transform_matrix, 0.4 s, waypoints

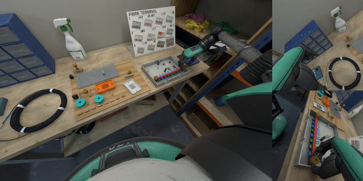R 469 -499 954, 1 1 -100, 15 99 1, 22, tips 15 28 124, 24 66 125, 6 66 125, -10 40 66, -21 39 60. L 361 378 1301, 0 -1 -100, -99 -16 0, 96, tips 15 12 123, 21 -106 124, 4 -106 125, -13 -107 122, -28 -104 102. Base. Head -18 52. Camera 94 -22 1365, 54 -19 -82, -30 -95 2
right matrix: -0.989 0.149 0.008 0.469 0.149 0.989 0.005 -0.499 -0.007 0.006 -1.000 0.954; gripper: 0.022; thumb: 0.015 0.028 0.124; index: 0.024 0.066 0.125; middle: 0.006 0.066 0.125; ring: -0.010 0.040 0.066; little: -0.021 0.039 0.060
left matrix: 0.164 -0.986 0.001 0.361 -0.986 -0.164 -0.006 0.378 0.007 0.000 -1.000 1.301; gripper: 0.096; thumb: 0.015 0.012 0.123; index: 0.021 -0.106 0.124; middle: 0.004 -0.106 0.125; ring: -0.013 -0.107 0.122; little: -0.028 -0.104 0.102
base: 0.000 0.000 0.000
head: -0.307 0.906

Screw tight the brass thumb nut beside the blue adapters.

right matrix: -0.659 0.752 0.003 0.469 0.752 0.659 0.004 -0.498 0.001 0.005 -1.000 0.955; gripper: 0.000; thumb: 0.018 0.055 0.115; index: 0.022 0.052 0.121; middle: 0.006 0.054 0.121; ring: -0.010 0.040 0.061; little: -0.020 0.039 0.056
left matrix: 0.164 -0.986 0.001 0.361 -0.986 -0.164 -0.006 0.378 0.006 0.000 -1.000 1.301
